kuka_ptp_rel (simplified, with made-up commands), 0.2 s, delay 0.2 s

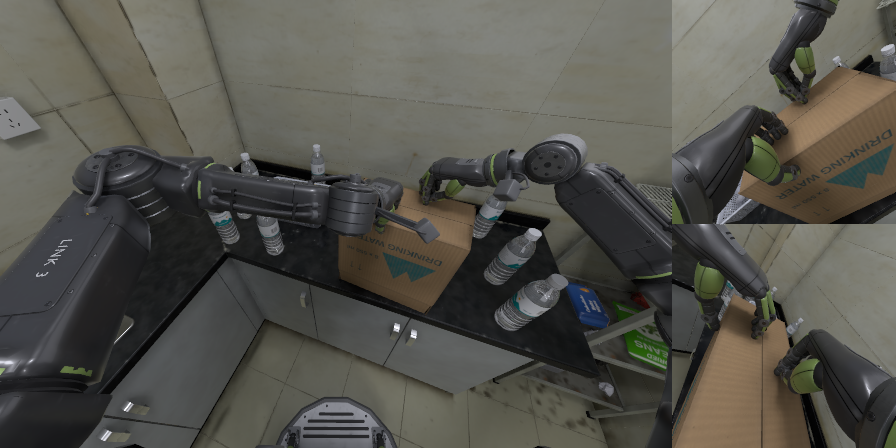R joints 57 59 -39 107 86 -63 -7, 514 -214 1110, 19 20 -96, 67 69 27, 0, tips 11 49 120, 20 45 123, 5 54 126, -12 46 119, -27 51 109. L joints 96 13 -94 112 37 -69 83, 471 -115 1098, 31 -18 -93, -82 45 -36, 51, tips 15 -12 125, 21 -79 125, 4 -77 124, -13 -74 122, -28 -76 109. Torso joints 471. Base. Head 0 45. Camera 102 -1 1443, 71 0 -71, 0 -100 0

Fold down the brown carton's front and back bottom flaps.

R: PTP_REL {A1 -0.17, A2 0.09, A3 0.00, A4 0.11, A5 -0.02, A6 0.15, A7 0.00}
R: GRIP(0.3)
R: SET_thumb({thumb_x 1.0, thumb_y -0.1, thumb_z 0.0})
L: GRIP(51.3)
